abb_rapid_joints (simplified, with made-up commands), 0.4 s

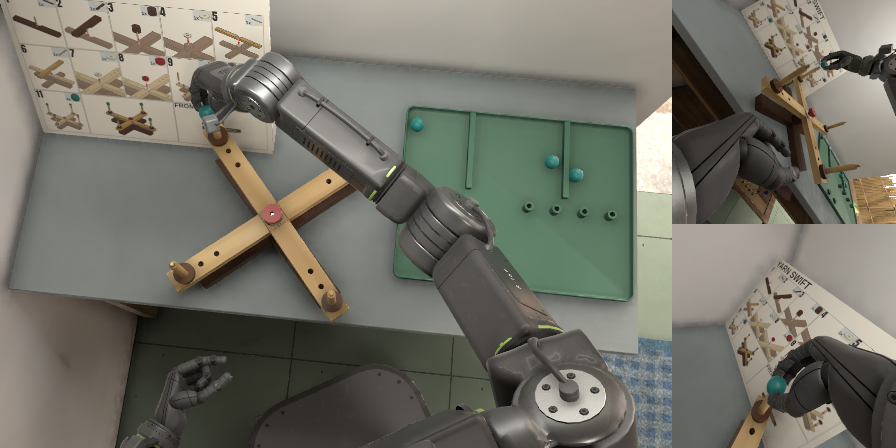R joints 45 8 -37 63 35 -56 24, 653 -24 187, -6 33 -94, 98 17 0, 16, tips 12 22 104, 21 51 105, 6 50 105, -9 36 47, -18 35 42. L joints -30 35 -19 101 132 -32 -13, 288 111 107, 1 -100 1, -91 0 41, 8, tips 12 -25 105, 13 -54 106, 6 -37 62, -8 -33 55, -18 -33 50. Torso joints 856. Base. Camera 187 -37 1130, 23 -10 -97, -40 -92 0
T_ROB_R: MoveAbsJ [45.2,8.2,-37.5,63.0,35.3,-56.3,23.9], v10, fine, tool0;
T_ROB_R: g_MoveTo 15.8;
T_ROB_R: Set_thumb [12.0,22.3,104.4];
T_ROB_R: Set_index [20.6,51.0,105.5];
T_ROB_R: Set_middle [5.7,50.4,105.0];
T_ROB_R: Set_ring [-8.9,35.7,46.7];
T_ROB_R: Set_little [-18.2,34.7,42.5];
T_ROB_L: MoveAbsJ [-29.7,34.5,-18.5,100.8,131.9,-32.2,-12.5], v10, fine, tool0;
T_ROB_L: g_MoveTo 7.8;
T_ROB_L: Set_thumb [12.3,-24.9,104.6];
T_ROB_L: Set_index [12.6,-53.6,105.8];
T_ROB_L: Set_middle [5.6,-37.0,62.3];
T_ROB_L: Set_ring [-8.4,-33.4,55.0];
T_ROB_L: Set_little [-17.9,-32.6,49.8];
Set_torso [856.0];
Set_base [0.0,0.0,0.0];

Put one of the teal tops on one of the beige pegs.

T_ROB_R: MoveAbsJ [45.0,7.7,-37.4,60.3,35.7,-54.1,22.4], v30, fine, tool0;
T_ROB_R: g_MoveTo 0.8;
T_ROB_R: Set_thumb [13.9,33.9,101.4];
T_ROB_R: Set_index [18.5,42.2,102.7];
T_ROB_R: Set_middle [5.5,47.0,103.5];
T_ROB_R: Set_ring [-9.1,35.9,46.4];
T_ROB_R: Set_little [-17.6,33.9,43.2];
T_ROB_L: Set_thumb [12.2,-24.9,104.6];
T_ROB_L: Set_index [12.1,-53.8,105.8];
T_ROB_L: Set_middle [5.6,-37.0,61.8];
T_ROB_L: Set_ring [-8.5,-33.4,55.1];
T_ROB_L: Set_little [-17.6,-32.6,49.9];
